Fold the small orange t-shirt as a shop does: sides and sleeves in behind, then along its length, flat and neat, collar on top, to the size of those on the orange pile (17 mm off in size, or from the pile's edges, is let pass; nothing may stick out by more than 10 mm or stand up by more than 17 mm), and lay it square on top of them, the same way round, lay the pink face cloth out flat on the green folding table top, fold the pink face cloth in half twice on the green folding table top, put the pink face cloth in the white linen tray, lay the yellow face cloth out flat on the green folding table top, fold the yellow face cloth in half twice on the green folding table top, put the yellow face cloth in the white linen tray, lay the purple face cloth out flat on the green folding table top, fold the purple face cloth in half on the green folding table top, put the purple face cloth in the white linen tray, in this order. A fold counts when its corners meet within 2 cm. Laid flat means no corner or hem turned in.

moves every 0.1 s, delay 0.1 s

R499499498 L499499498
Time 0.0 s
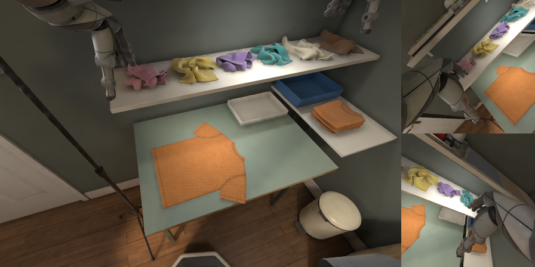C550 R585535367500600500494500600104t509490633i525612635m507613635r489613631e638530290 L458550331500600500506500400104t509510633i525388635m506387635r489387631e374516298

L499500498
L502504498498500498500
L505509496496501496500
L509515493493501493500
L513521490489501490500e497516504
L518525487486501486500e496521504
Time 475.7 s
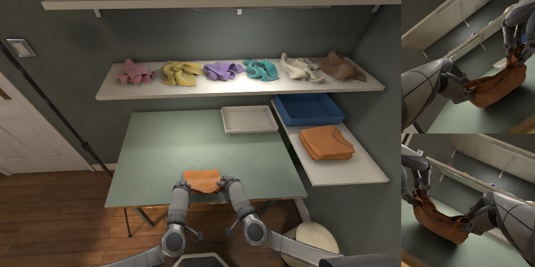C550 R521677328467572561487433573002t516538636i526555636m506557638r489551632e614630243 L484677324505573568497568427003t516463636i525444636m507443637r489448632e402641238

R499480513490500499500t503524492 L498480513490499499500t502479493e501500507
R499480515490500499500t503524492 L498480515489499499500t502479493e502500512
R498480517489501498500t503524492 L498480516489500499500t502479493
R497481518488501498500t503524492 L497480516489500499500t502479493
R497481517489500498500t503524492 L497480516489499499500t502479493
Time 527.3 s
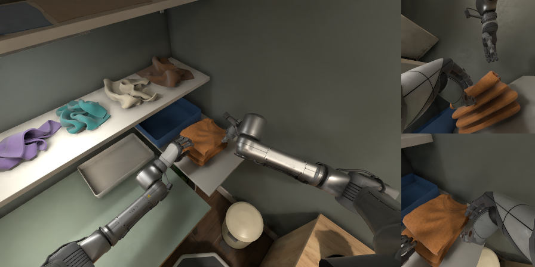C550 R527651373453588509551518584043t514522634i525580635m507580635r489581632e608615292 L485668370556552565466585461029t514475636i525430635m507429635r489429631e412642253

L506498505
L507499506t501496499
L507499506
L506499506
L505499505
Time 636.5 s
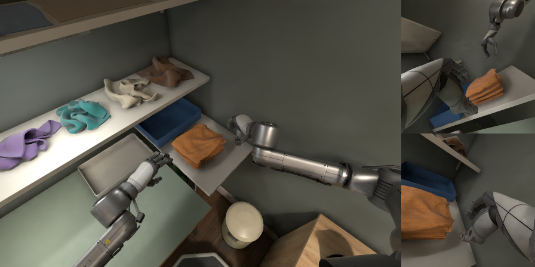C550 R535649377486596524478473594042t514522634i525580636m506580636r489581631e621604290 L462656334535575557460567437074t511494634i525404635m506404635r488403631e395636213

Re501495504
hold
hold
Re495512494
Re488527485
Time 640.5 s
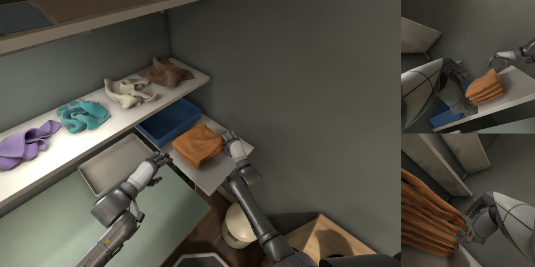C550 R528671383468546583483411543048t513519634i525583636m506583636r489584631e563648249 L463656334535575557460567437074t511494634i525404635m506404635r488403631e395636213

hold
hold
R501500499
hold
hold
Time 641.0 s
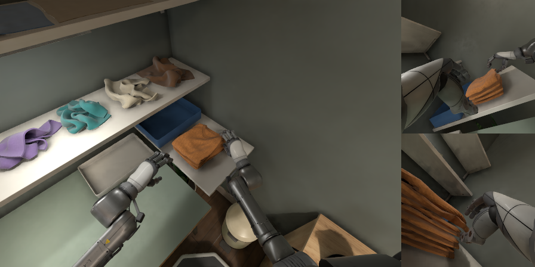C550 R528671383468547583483412543048t513519634i525583636m506583636r489584631e563648249 L463656334535574557460567437074t511494634i525404635m506404635r488403631e395636213

R501499499
hold
hold
R500494500
R500490501
R501492500
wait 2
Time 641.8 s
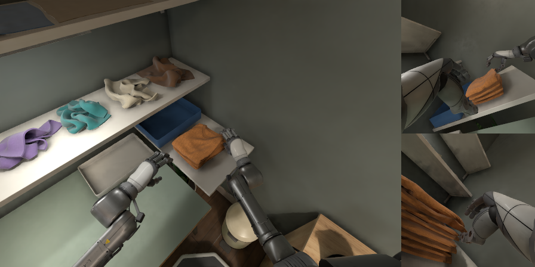C550 R528668384468547583483412543048t513519634i525583636m506583636r489584631e563648249 L462656334535574557460567437074t511494634i525404635m506404635r488403631e395636214

R500500499
Rt501503500i500497500m500498500r500498500
Rt501506500i500494500m500494500r500495500
R500499500t501506500i500494500
R499500500t501505500i500494500m500494500r500495500
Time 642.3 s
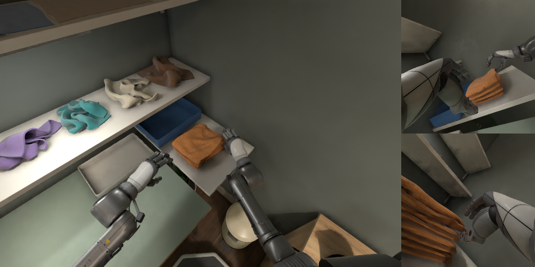C550 R528668383468547583483412543043t514522634i525580636m506581636r489582631e563648249 L462656334535574557460567437074t511494634i525404635m506404635r488403631e395636214

R499500500t501504500i500494500m500494500r500495500
R499500500t501504500i500494500m500494500r500495500
Rt501504500i500494500m500494500r500495500
R500500500t501505500i500494500m500494500r500495500
R500500500t501505500i500494500m500494500r500495500
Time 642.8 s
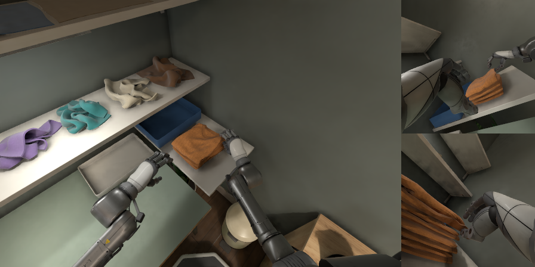C550 R527669384468547583483412543025t515529634i525570636m506570636r489573631e563648250 L462656334535574557460567437074t511494634i525404635m506404635r488403631e395636214

Rt501505500i500494500m500494500r500495500
Rt501505500i500494500m500494500r500495500
Rt501505500i500493500m500494500r500495500
Rt501505500i500493500m500494500r500495500
Rt501505500i500493499m500494499r500495500
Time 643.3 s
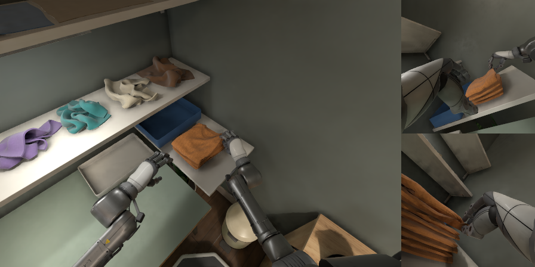C550 R527669384468547583483412543007t516537634i525560636m506560636r489565631e563648250 L463656334535574557460567437074t511494634i525404635m506404635r488403631e395636214

Rt501505500i500493499m500494500r500495500
Rt501505500i499494499m500494500r500495500
Rt501506500r500495500
Rt501508499m500496499r500495500
Rt501509497i499496498m500496498r500494500
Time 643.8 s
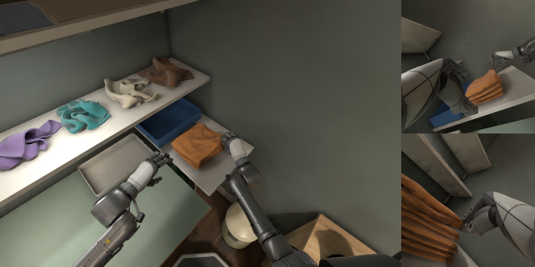C550 R527669384468547583483412543000t516538636i525554636m507554637r489557631e563648250 L462656334535574557460567437074t511494634i525404635m506404635r488403631e395636214

Rt502514496i498493498m500495498
R500499500t502518494i498491497m499494497
R499500500t502518494
R498500500t502517495
R498499501t502517495
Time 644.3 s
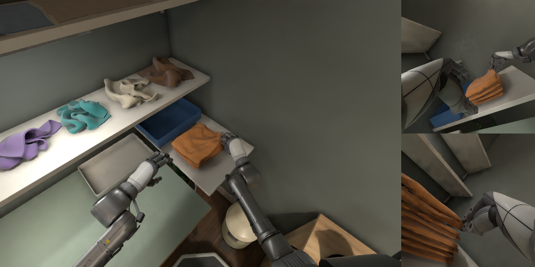C550 R527669384468547583483412543000t517539636i526553635m506553636r489551631e562648250 L462656334535574557460567437074t511494634i525404635m506404635r488403631e395636214

R498499501t502517495
R498500501t502517494
R498500500t502517494
R498499500t502517495
R498499500t502517495
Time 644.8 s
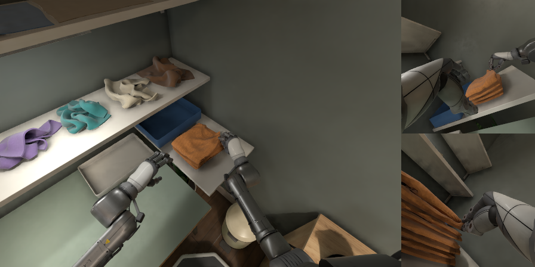C550 R526669385468547583483411543000t517539636i526553635m506553636r489551631e561648251 L462656334535574557460567437074t511494634i525404635m506404635r488403631e395636214

Rt502517495
Rt502517494
Rt502517494
Rt502517494
Rt502517495
Rt502517495
Rt502516495i497493497m500496497r500501500
R501499500t501508497i499502500m500504499r500508501
Rt499495499i500514502m500516500r500518501
Rt498488499i500517500m500520500r500520500
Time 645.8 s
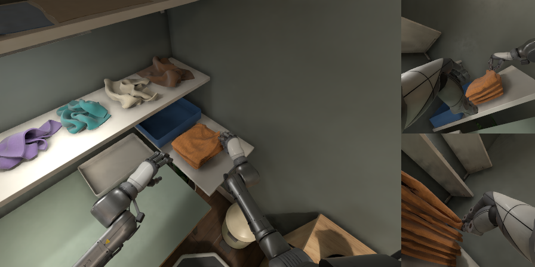C550 R525669385468547583483412543000t517539636i525553635m506553636r489552631e561648252 L463656334535574557460567437074t511494634i525404635m506404635r488403631e395636214

R500499499t498486499i500522499m500517500
Ri499511498r500508499
Rt499491500i500507499
Rt499492501
Rt499492501
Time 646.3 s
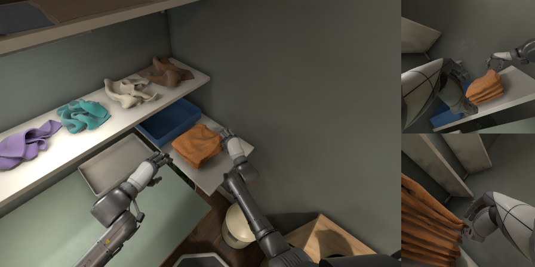C550 R525669386468546583483411543028t515531633i524574635m506575636r489575631e561648252 L463656334535574557460567437074t511494634i525404635m506404635r488403631e395636214

Rt499492501
hold
R501500499t499493501
R501499500
R500498500
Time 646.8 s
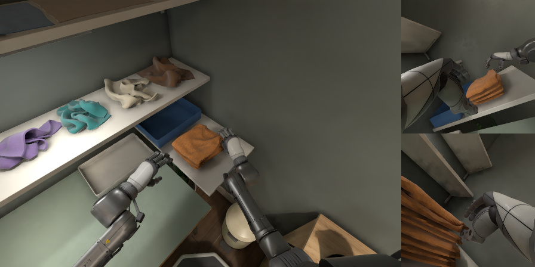C550 R525669386468546583483411543033t515526634i525575635m506575636r489576631e561648252 L463656335535574557460567437074t511494634i525404635m506404635r488403631e395636214

R500497500t499495501
R500497501
R499497501
R499497501t500499501
R500497500
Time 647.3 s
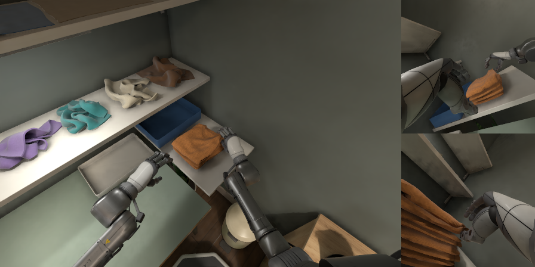C550 R525667386468547583483412543036t514523635i525575635m506575636r489576631e561647252 L462656335535574557460567437074t511494634i525404635m506404635r488403631e395636214

Rt500501500
Rt500503500
Rt501503499
Rt501503499
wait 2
R503499496
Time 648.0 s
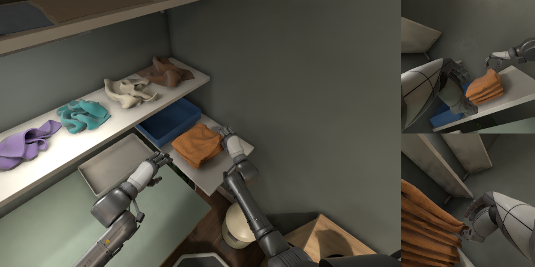C550 R524667387468547583483412543033t515526634i525575635m506575636r489576631e561647252 L463656334535574557460567437074t511494634i525404635m506404635r488403631e395636213

R505499491
R507500487
R509501484
R510499483498500500500
R510495485496500499500
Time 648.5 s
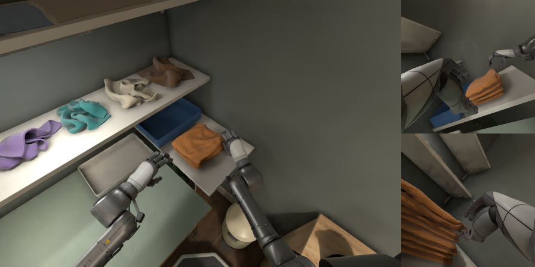C550 R527668382469547583483412544032t515526634i525575635m506575636r489576631e563648247 L463656334535574557460567437074t511494634i525404635m506404635r488403631e395636213

R509491487493501497500
R508488489491502497500
R508486492489502497500
R507486494488501496500
R507486495487501496500
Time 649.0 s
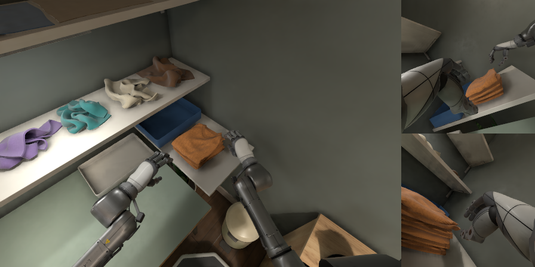C550 R532663375473562574480421559032t515526634i525575635m506575636r489576631e567648239 L463656335535574557460567437074t511494634i525404635m506404635r488403631e395636214

R506486496486502497500
R505486498486502497500
R503486500486502497500
R502486501486502497500
R501486503486502497500
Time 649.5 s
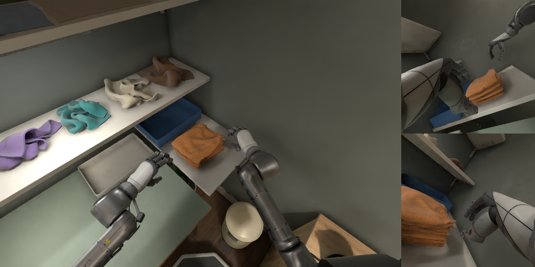C550 R535657373479579558478439576033t515526634i525575635m506575636r489576631e573647243 L462656335535574557460567437074t511494634i525404635m506404635r488403631e395636214

R502487505486501497500
R502487507486501498500
R502487507487501498500
R501489507489501498500
R500491506491501499500
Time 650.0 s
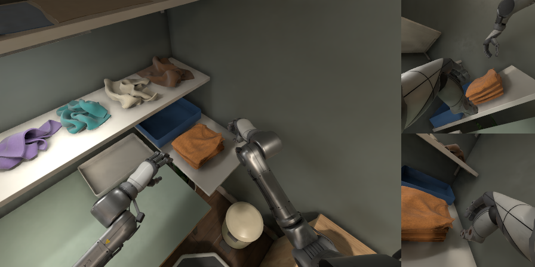C550 R536651376484592536478462590033t515526634i525575635m506575636r489576631e578644258 L462656334535575557460567437074t511494634i525404635m506404635r488403631e395636213

R500493505493501499500
hold
hold
hold
hold
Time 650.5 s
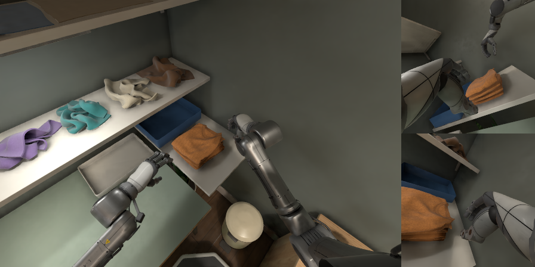C550 R536649378486595526479471593033t515526634i525575635m506575636r489576631e578642266 L462656334535574557460567437074t511494634i525404635m506404635r488403631e395636213

B497503506
B491508517
B485514529
R497496496 B479519539
B474523549
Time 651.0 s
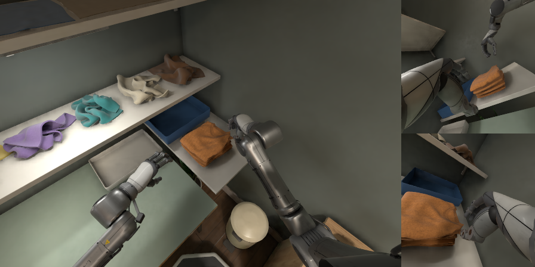C550 R535649377485595526479471593033t515526634i525575635m506575636r489576631e577642265 L462656334535575556460566437074t511494634i525404635m506404635r488403631e394636212

B469527558
B465530566
B462533571
B460534575
B458535577
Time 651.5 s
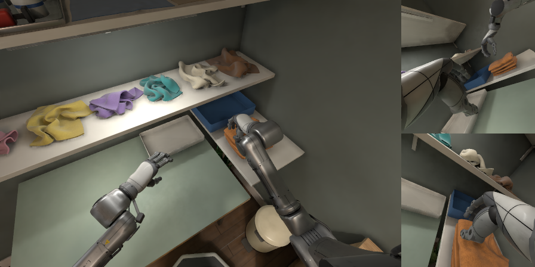C550 R536649377486595526479471593033t515526634i525575635m506575636r489576631e581642265 L462656334535575557460567437074t511494634i525404635m506404635r488403631e397636218

B458535576
B460534574
B463532570
B466529565
B470526557
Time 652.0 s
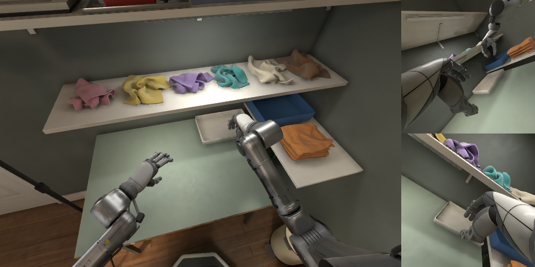C550 R536648378486595526479471593033t515526634i525575635m506575636r489576631e579642267 L463656334536574557460567437074t511494634i525404635m506404635r488403631e396636214

B474523548
B480518538
B486513527
B493507514
hold
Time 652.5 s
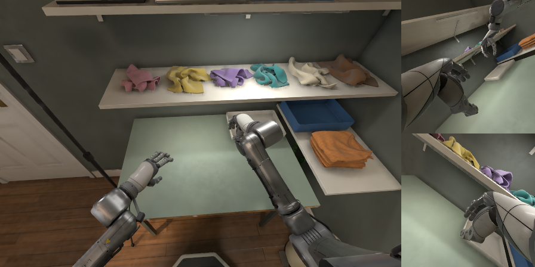C550 R536648378486595527479471593033t515526634i525575635m506575636r489576631e580642268 L463656335536574557461567437074t511494634i525404635m506404635r488403631e397636216

hold
hold
hold
hold
R499498496501500499500 L496491501501499499500t500498500i500504500m500503500r500503500
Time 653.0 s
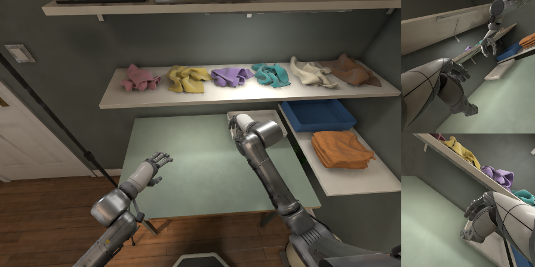C550 R536649378486595526479471593033t515526634i525575635m506575636r489576631e578642266 L462656334535575557460567437074t511494634i525404635m506404635r488403631e395636213

R500499494 L492483505502497499500t501495500i500507500m500507500r500507500
R501498492502501499500 L489476509503495498500t501492500i500510500m500510500r500510500
R500497490503501499500 L487471511504495498500t502490500i500511500m500510500r500511500
R499497489503500498500 L485469512505494498500t502490500i500511500m500510500r500510500
R497498489502500498500 L485470513505494498500t502490500i500510500m500511500r500510500
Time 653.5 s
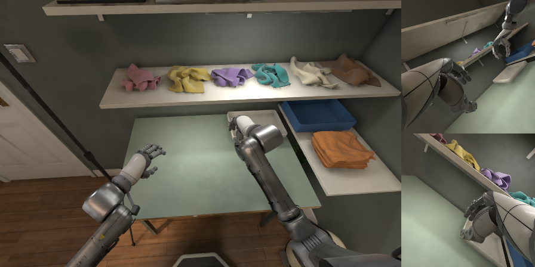C550 R536648374488595530479468592033t515526634i525575635m506575636r489576631e577643263 L457644339533571563467571438052t513485634i525417635m506415635r488415631e395636214

R497498489502500499500 L486471515505494498500t502490500i500505500m500505500r500505500
R497497490503500499500 L486473517505494498500t500497500i500503500m500505500r500505500
R497497489503500499500 L486473518505494498500t501497500m500502500
R496497489503500498500 L486474517505494498500i500502500
R496498489503500498500 L487475518505494498500t500493498i499505499m500502499
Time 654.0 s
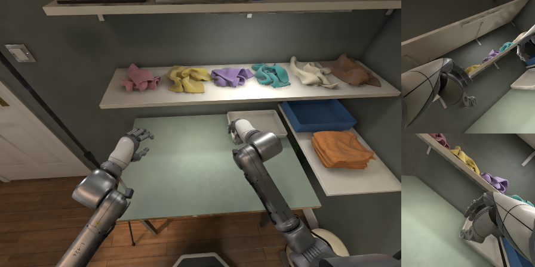C550 R534647369491593535478464591033t515526634i525575635m506575636r489576631e576645257 L448629349529563572477577441034t514475634i525425635m506425635r488424631e398639219

R495497489503500499500 L487476519505494499500t500499500i499500500m500501500
R495497490502500499500e500501492 L487477520505494499500i500499500
R495498490502500499500e505500494 L487478520505493499500
R494497489503500499500e506500494 L486477522505493499500m500499500
R492496489503499500500e505500494 L485477523505493499500
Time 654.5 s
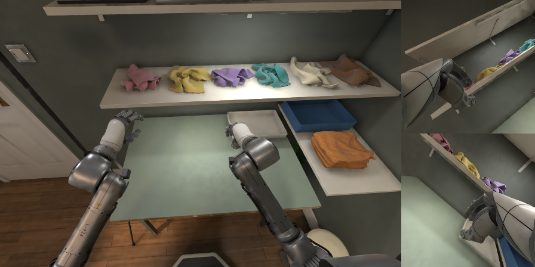C550 R531645364494592539477460589033t515526634i525575635m506575636r489576631e576646251 L441617361522556580485583446032t515474634i525426635m506426635r488425631e404642228

R490496489503499500500e500501493 L485478524506493499500
R489497489503499500500 L485479526506493499500
R488496489504498501500 L487481527505493499500
R487496489504498501500 L489485528505494500500
R488499489504499500500e501500492 L493491530504495500500
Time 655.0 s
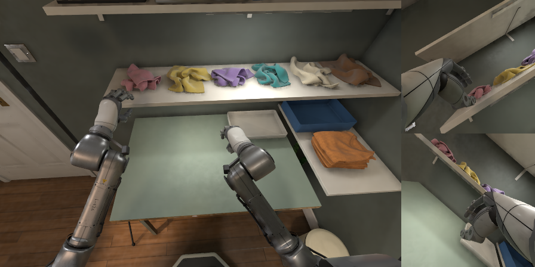C550 R526643359493589545475455586033t515526634i525575635m506575636r489576631e575647246 L433606374514548586493587452032t515474634i525425635m506425635r488425631e411644243

R488500489504499500500e509499494 L497495531503496500500
R489500489505498500500 L500498531503497500500
R489500489505498500500 L501500532503497500500
R489500489505498500500 L502501530
R490499491504498500500 L502501526501498500500
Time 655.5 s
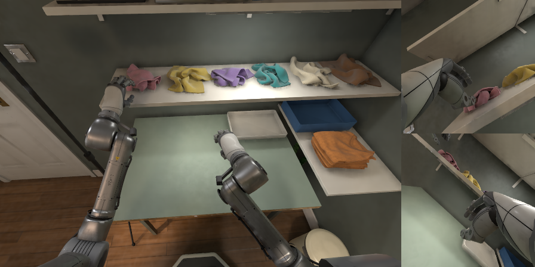C550 R518643353492585552473447581033t515526634i525575635m506575636r489576631e574647240 L430604394508543590496590457032t515474634i525425635m506425635r488425631e421643259

R493500493503499500500e501500494 L502502521
R495500495503499501500e505499498 L503502515
R498500496e504500500 L502500507
Re502500501
hold
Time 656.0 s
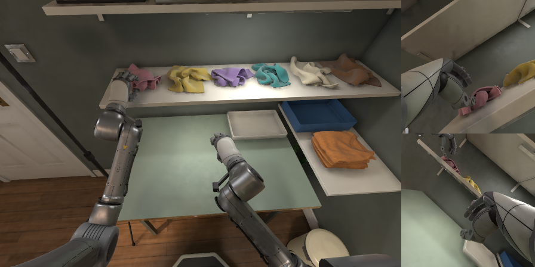C550 R515643351490582556472443577033t515526634i525575635m506575636r489576631e574647236 L431605403507542590497591458032t515474634i525425635m506425635r488425631e426641268

R500499499
hold
hold
L501499502
L502499505
L502500507
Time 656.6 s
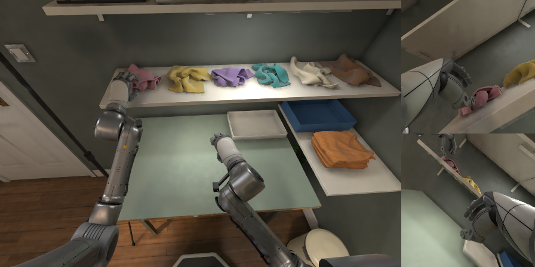C550 R515643351490582556472443577033t515526634i525575635m506575636r489576631e575647236 L431605403507542590497591458032t515474634i525425635m506425635r488425631e426640268

L501500509
R500499499 L501499510
L502499510
L502500510
L501500510
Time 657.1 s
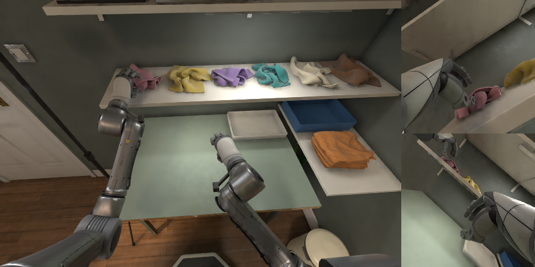C550 R515643351490582556472443577033t515526634i525575635m506575636r489576631e575647236 L432605409507542590497591458032t515474634i525425635m506425635r488425631e428639273

L501499507
L501499504
hold
hold
hold
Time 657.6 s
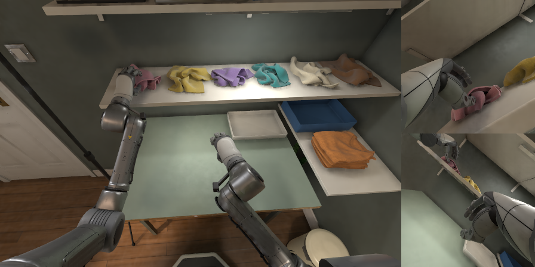C550 R515643351490582556472443577033t515526634i525575635m506575636r489576631e575647236 L432606413507542590497591458032t515474634i525425635m506425635r488425631e429637276

L500499499
Lt500498500i500501500m500502500r500502500
Lt501495500i500504500m500505500r500505500
L500499500m500505500r500505500
L500500500t501495500i500504500m500505500r500505500
Lt501496500i500504500m500505500r500505500
L500500500t501496500i500504500m500505500r500505500
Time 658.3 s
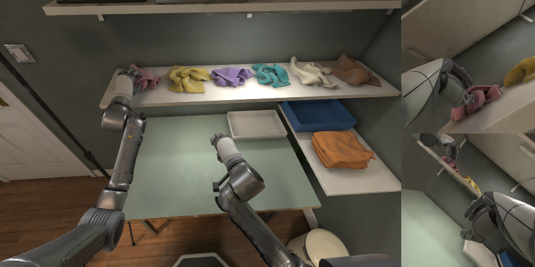C550 R515643351490582556472443577033t515526634i525575635m506575636r489576631e575647236 L432606413507542590497591458021t516468634i525430635m506431635r489431631e429637276

Lt501496500i500504500m500505500r500505500
L501500500t501496500i500504500m500505500r500505500
Lt501496500i500504500m500505500r500505500
Lt501496500i500504500m500505500r500505500
L500499499t501496500i500504500m500505500r500505500
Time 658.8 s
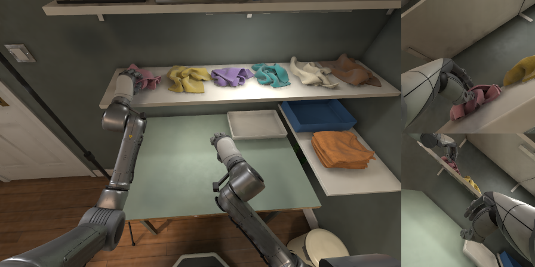C550 R515643351490582556472443577033t515526634i525575635m506575636r489576631e575647236 L432606414507542590497591458008t517462634i525437635m506439636r489439631e430637277

Lt501496500i500504500m500506500r500505500
Lt501496500i500505500m500506499r500505500
Lt501495500i500505500m500506499r500505500
Lt501494500i500505500m500506499r500504500
Lt500498499i500506499
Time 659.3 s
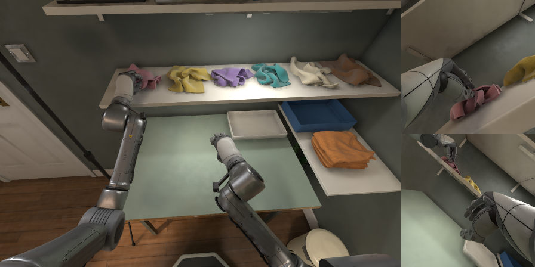C550 R515643351490582556472443577033t515526634i525575635m506575636r489576631e575647236 L432606414507542590497591458000t517459635i525442636m507444637r489447632e430637277

Lt501496499m500504498
Lt501490497i499505498m499505497
Lt502484496i498506498m499506497
Lt502482494i497507497
Lt502483495
Lt502483495
L500498498t502483495
Lt502484495m500507496
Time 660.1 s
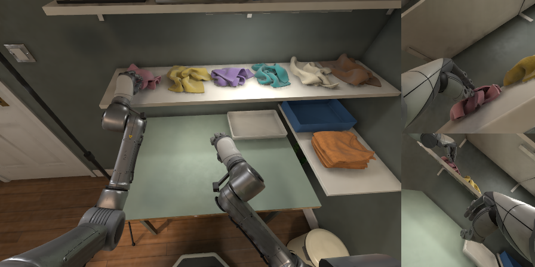C550 R515643351490582556472443577033t515526634i525575635m506575636r489576631e575647236 L432606414507542590497591458000t517458636i525444636m506445637r489448632e430637277

Lt502484495
Lt502484495
Lt502484495
L500497498t502484495
L500493498t502484495
L500488497t502484494m499508496
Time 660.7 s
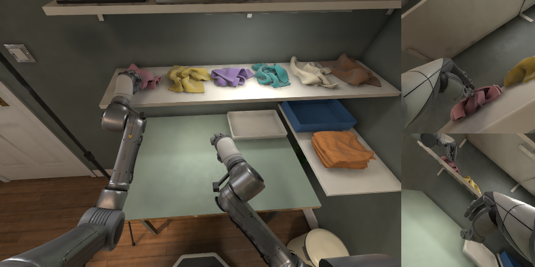C550 R515643351490582556472443577033t515526634i525575635m506575636r489576631e575647236 L432606414507542590497591458000t517458636i525443636m507444637r489448632e429637277

L500483496501500500500t502484494
L500481495t502484494
L500481494t502484495
L500481493t502484495
L500481493t502484495
